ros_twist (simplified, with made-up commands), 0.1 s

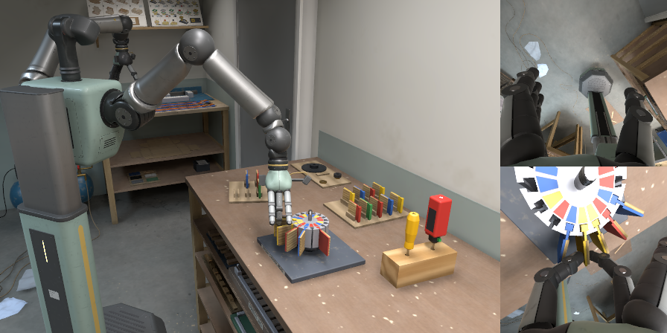R 25 -768 113, -26 -12 -96, -88 -37 29, 2, tips 0 -8 143, 23 104 128, 0 12 147, -23 104 128. L 606 239 375, 0 0 -100, 0 -100 0, 126, tips 0 76 145, 23 -74 147, 0 -74 147, -23 -74 147. Base. Camera -987 -1121 678, 86 38 -35, 40 -92 -1

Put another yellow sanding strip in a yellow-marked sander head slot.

right_twist: {linear: {x: 0.000, y: 0.000, z: 0.000}, angular: {x: 0.00, y: 0.00, z: 0.00}}
right_gripper: {position: 0.000}
right_thumb: {thumb_x: 0.000, thumb_y: 0.000, thumb_z: 0.000}
right_index: {index_x: 0.000, index_y: 0.000, index_z: 0.000}
right_middle: {middle_x: 0.000, middle_y: 0.000, middle_z: 0.000}
right_ring: {ring_x: 0.000, ring_y: 0.000, ring_z: 0.000}
left_twist: {linear: {x: 0.000, y: 0.000, z: 0.000}, angular: {x: 0.00, y: 0.00, z: 0.00}}
left_gripper: {position: 0.126}
left_thumb: {thumb_x: 0.000, thumb_y: 0.000, thumb_z: 0.000}
left_index: {index_x: 0.000, index_y: 0.000, index_z: 0.000}
left_middle: {middle_x: 0.000, middle_y: 0.000, middle_z: 0.000}
left_ring: {ring_x: 0.000, ring_y: 0.000, ring_z: 0.000}
cmd_vel: {linear: {x: 0.000, y: 0.000}, angular: {z: 0.00}}
